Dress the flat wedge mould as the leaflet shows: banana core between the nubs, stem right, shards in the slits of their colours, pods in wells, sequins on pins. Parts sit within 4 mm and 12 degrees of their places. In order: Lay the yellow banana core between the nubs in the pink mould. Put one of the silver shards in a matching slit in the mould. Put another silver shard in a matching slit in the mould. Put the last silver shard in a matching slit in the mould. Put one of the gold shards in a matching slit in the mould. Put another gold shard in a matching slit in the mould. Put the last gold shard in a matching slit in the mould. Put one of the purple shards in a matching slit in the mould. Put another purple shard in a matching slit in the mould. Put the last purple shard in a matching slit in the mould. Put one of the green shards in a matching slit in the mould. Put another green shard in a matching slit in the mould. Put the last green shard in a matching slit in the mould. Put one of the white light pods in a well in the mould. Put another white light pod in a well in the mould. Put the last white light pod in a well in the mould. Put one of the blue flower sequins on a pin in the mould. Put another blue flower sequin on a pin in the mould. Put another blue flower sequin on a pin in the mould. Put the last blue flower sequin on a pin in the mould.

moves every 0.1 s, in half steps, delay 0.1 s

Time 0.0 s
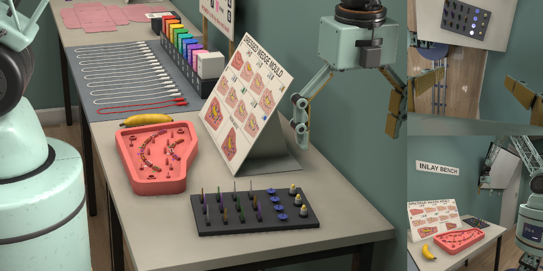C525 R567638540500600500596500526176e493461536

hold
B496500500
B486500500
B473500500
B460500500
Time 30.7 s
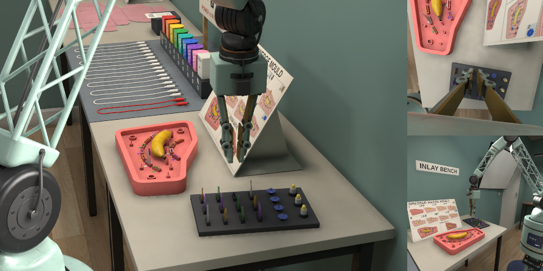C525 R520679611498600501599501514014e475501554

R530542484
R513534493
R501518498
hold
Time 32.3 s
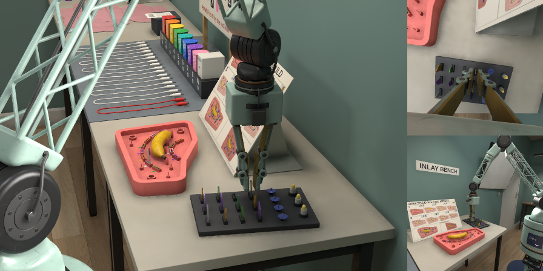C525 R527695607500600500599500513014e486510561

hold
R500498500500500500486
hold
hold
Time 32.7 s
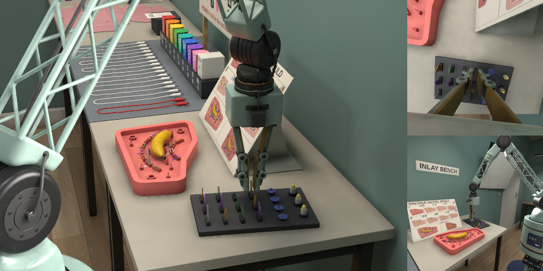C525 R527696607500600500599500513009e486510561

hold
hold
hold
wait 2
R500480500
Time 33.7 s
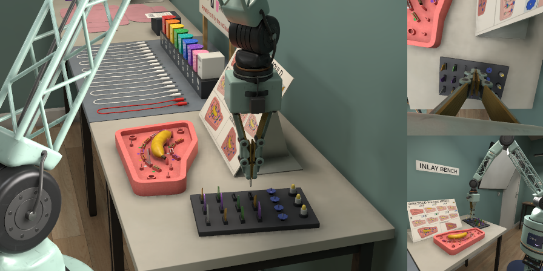C525 R526685608501600501599499513001e482505557

R449446557499498502500
R437468572
R433484576
R432496578501498503500
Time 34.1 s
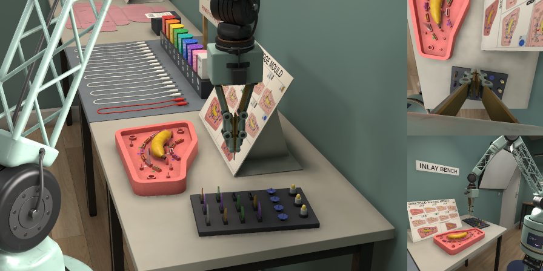C525 R515674620501600499599499513001e471500557

R432500578
R431502580504498502500
R429502579
R430502577504498502500
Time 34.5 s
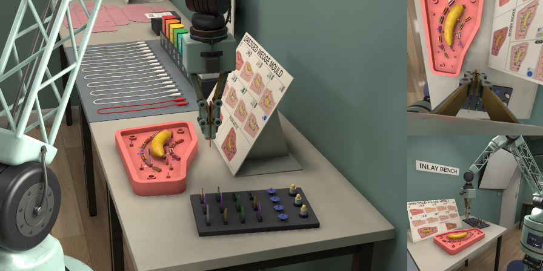C525 R501674637501600499599499514001e463502566

R430502577
R431502580503498504500
R431504575
R440514566
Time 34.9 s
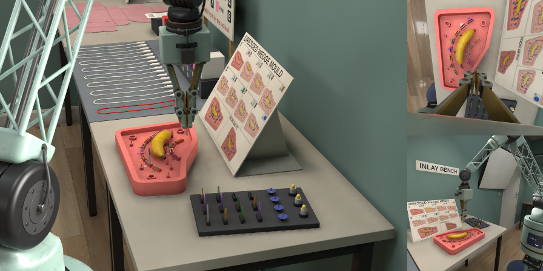C525 R486674653501600499599499516001e455506575

R453522555
R472528533
R487526512
R497520501
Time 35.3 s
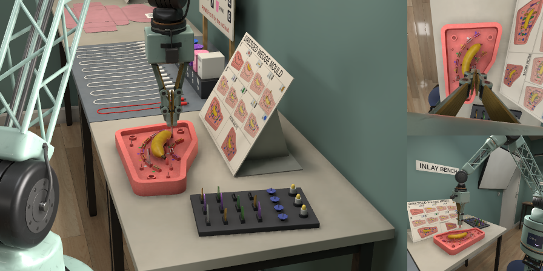C525 R477678663501600499599500516001e450511583

R500512500
hold
hold
R500516500
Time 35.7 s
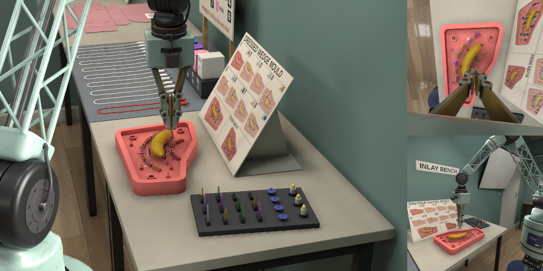C525 R477680663500600500599500516001e451512584

R500532500
R500542500
R500540500
R500532500
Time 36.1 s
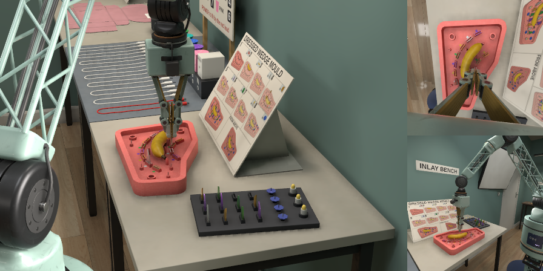C525 R477686663500600499599500516001e452515587

R500522500
R500514500
R500514500
R500512500
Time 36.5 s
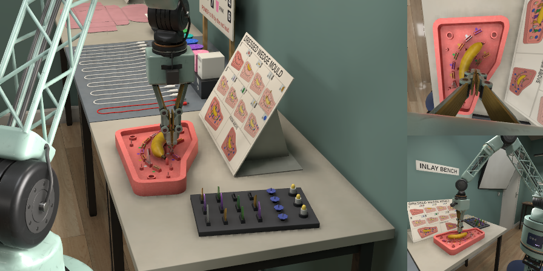C525 R477691663500600500599500516001e453517590

R500514500
hold
hold
R498502499
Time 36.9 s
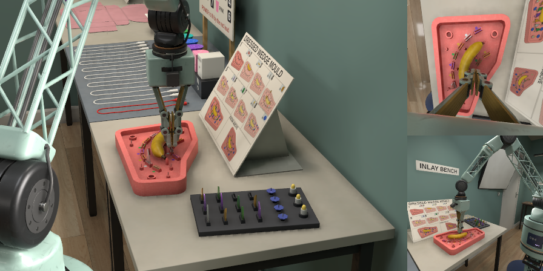C525 R477693663500600500599500516001e453518590

R498496499
R501496498
R503496499
R503498504
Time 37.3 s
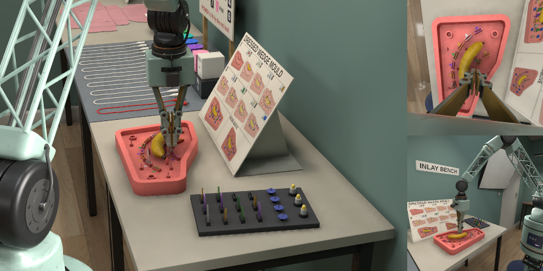C525 R477692663500600500599500516001e453518590

R500500504
R498502504
R497502501
hold
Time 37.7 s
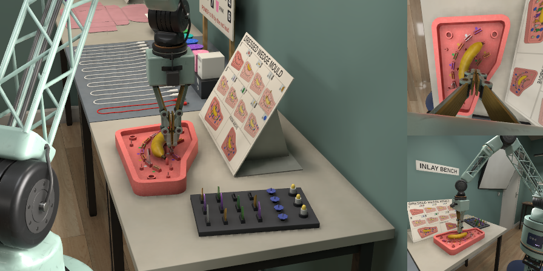C525 R477692663500600500599500516001e453518591

R500504500
R500506500
hold
hold
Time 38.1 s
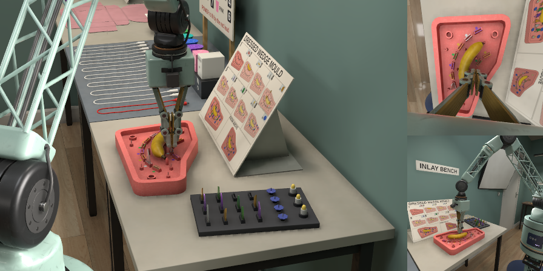C525 R477693663500600501599500516001e453518590

hold
R500500500500500500514
R500500500500500500508
hold
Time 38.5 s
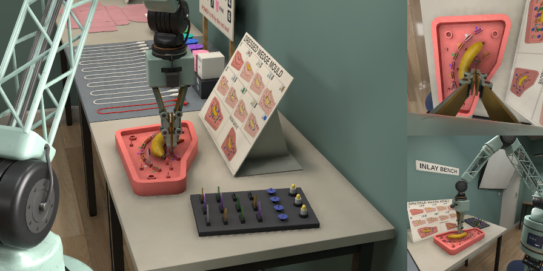C525 R477693663500600500599500516001e453519591

hold
hold
hold
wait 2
R500480500
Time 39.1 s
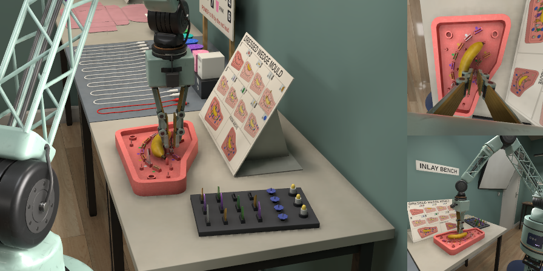C525 R477693663500600500599500516014e453519591

R501460498
R503440490
R507438477
R513452446
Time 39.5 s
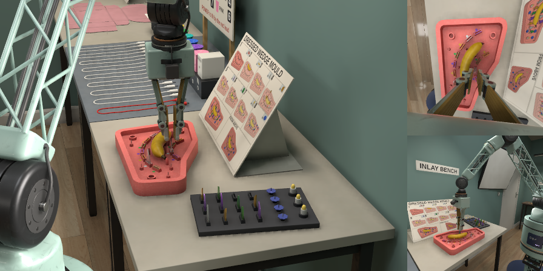C525 R477687663500600500599500516014e452514586

R522474420
R528490404500502500500
R529496398
R527500397
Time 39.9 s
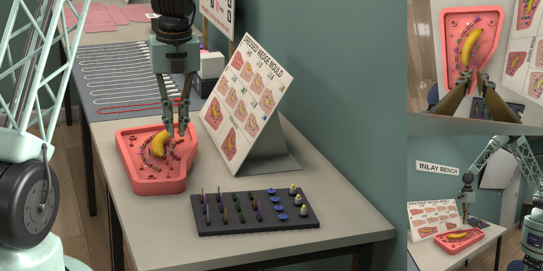C525 R482679647500600501599500515014e453505574

R528500400
R529500398496502500500
R529500398
R528500400496502500500
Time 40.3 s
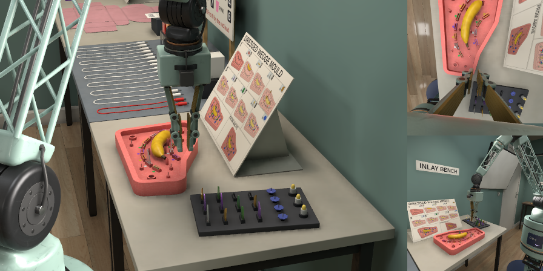C525 R487678628500600502599500515014e457498562

R526500399
R527500397
R529500398
R528502400496502500500
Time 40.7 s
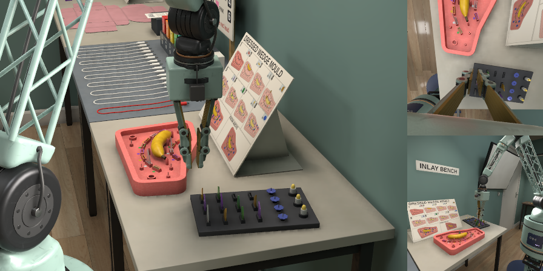C525 R493678606500600502599500513014e460493550

R526508403
R522522417
R518536437
R511540465
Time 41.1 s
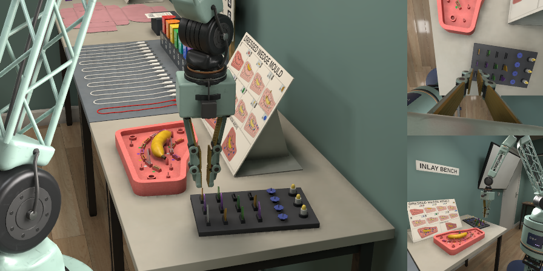C525 R499680583499600503599501513014e466490540

R504534487495500497500
R501520498
hold
R500500500
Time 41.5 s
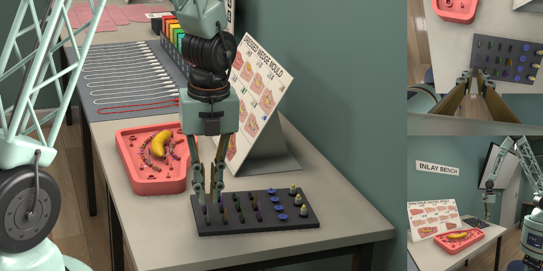C525 R500687578500600501599500512014e471494543

hold
R500502500
R500512500
R500522500
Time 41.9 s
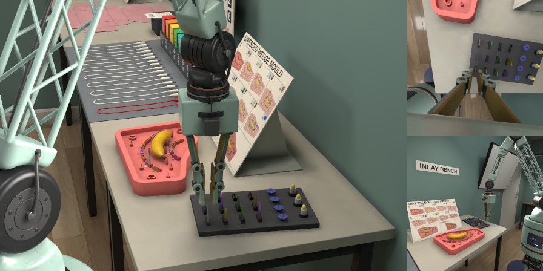C525 R501687578500600500599500512014e471494544

R502528501
R500526500
R500526500
R500522500
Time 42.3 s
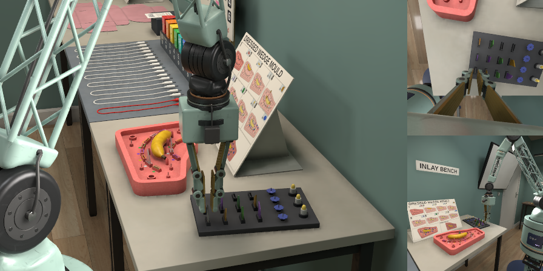C525 R501693578500600500599500512014e474497548

hold
R500502500
hold
R500500500500500500486
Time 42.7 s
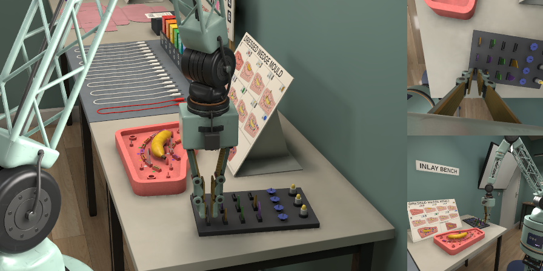C525 R501696578500600500599500512014e476499550

hold
hold
hold
hold
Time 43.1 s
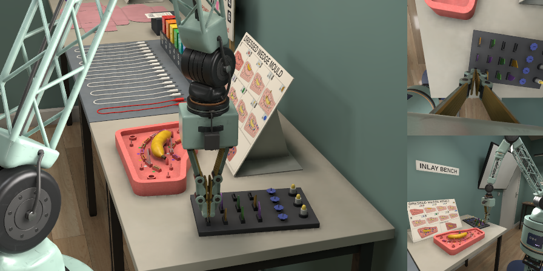C525 R501695578500600500599500512002e476499550

hold
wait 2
R500480500
R499456502500502500500
R495428511500506500500
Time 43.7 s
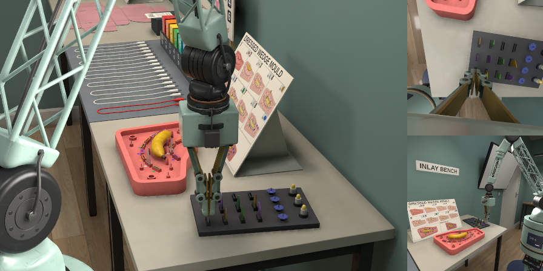C525 R501693578500600500599500512001e475498549

R491418527500512500500
R481426555499516502500
R475448581499516502500
R469472598499518502500
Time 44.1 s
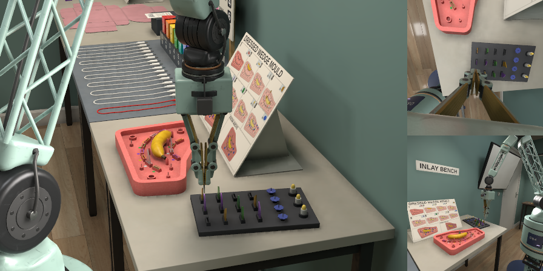C525 R498677586501600500600499503001e463489540

R464488603501518503500
R465498606504518502500
R465500606504518502500
R463500605505518503500
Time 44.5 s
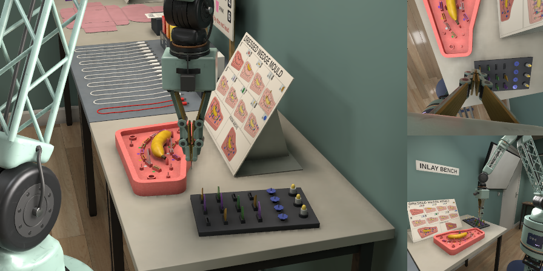C525 R491674608501600498599499489001e457492550

R464502603505518503500
R464502603505518503500
R465502606504518502500
R465502606504518502500
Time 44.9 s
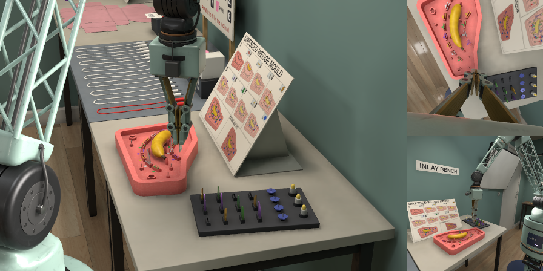C525 R484674627501600498597499477001e453497562

R465502606504520500500
R465502606506520501500
R464502603504518502500
R466502604504518502500
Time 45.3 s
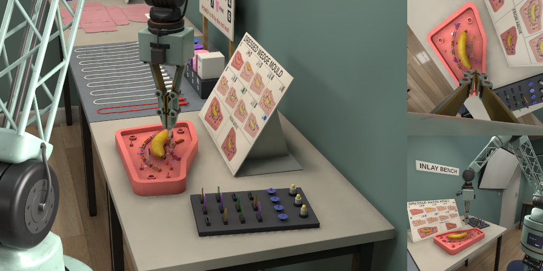C525 R476674652501600498592499462001e449504574

R465504606504518500500
R465502606504518500500
R464504603506518501500
R468512591506514501500
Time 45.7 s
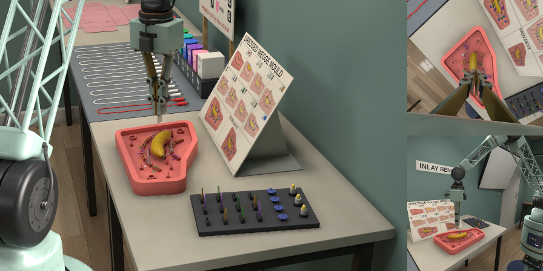C525 R468674675500600498586499449001e445513587

R474522574504508500500
R486526547504504500500
R495528520
R500520504
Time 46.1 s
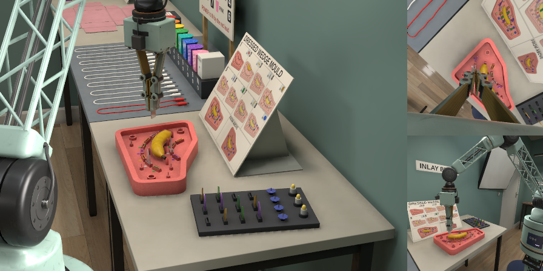C525 R464678688501600498583498444001e443522597

R500512500
hold
hold
hold
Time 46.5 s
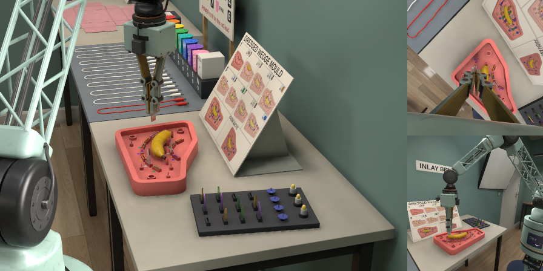C525 R464680688500600500583500444001e443522597

R500516500
R500532500
R502544501
R500540500
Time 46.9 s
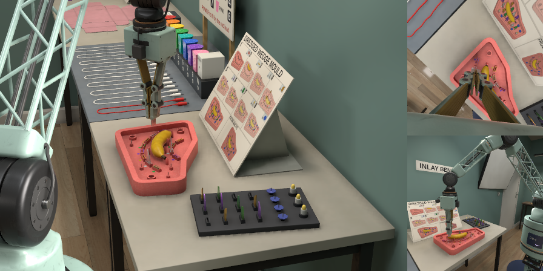C525 R464683688500600500583500444001e443524599

R500532500
R500522500
R500514500
R500512500
